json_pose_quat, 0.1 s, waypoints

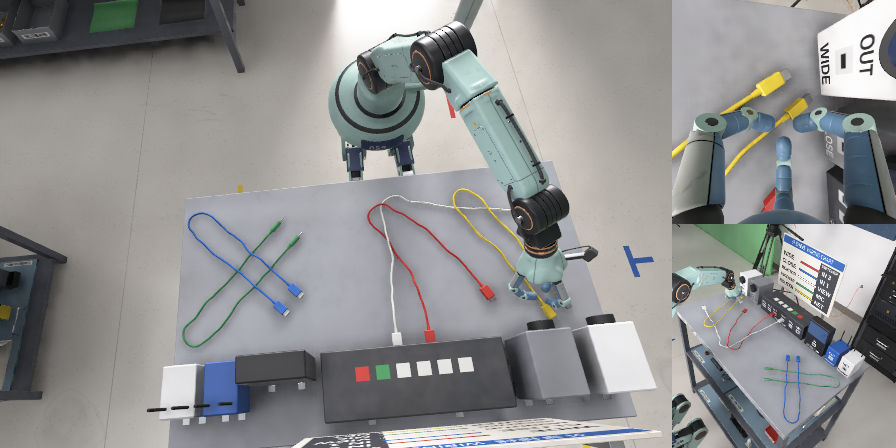R 673 250 22, 49 21 -84, 73 -63 27, 22, tips 0 -19 133, 17 10 132, -16 9 132. Base. Camera 832 -162 948, -39 -2 -92, 10 99 -7
{"arm": {"position": [0.673, 0.250, 0.022], "rotation": [0.017, 0.860, 0.427, 0.279], "gripper": 0.022, "thumb": [0.000, -0.019, 0.133], "index": [0.017, 0.010, 0.132], "middle": [-0.016, 0.009, 0.132]}, "base": [0.000, 0.000, 0.000]}

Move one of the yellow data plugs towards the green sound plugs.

{"arm": {"rotation": [0.016, 0.860, 0.427, 0.278], "thumb": [0.000, -0.019, 0.132], "index": [0.016, 0.010, 0.132], "middle": [-0.017, 0.009, 0.132]}}
